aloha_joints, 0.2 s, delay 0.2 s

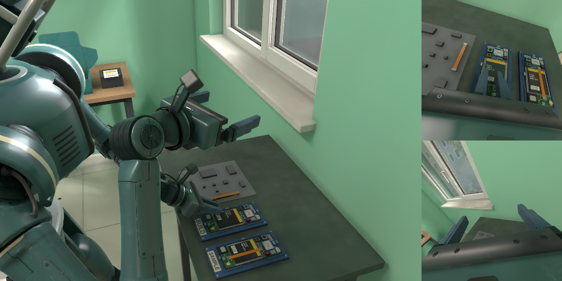R joints 41 35 -13 143 -131 74 32, 436 -111 470, 78 60 -16, 59 -80 -12, 110. L joints 19 23 -65 109 -24 -80 -104, 445 79 53, 79 9 -60, 12 -99 1, 17. Torso joints 448. Base. Camera 299 -669 757, 15 84 -53, 98 -20 -3
[0.335, 0.400, -1.133, 1.903, -0.416, -1.403, -1.822, 0.15, 0.710, 0.619, -0.232, 2.492, -2.289, 1.293, 0.557, 1.00, 0.448, 0.000, 0.000, 0.000]

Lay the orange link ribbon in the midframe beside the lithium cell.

[0.356, 0.588, -1.049, 1.885, -0.300, -1.215, -1.810, 0.15, 0.710, 0.619, -0.232, 2.492, -2.289, 1.293, 0.557, 1.00, 0.448, 0.000, 0.000, 0.000]
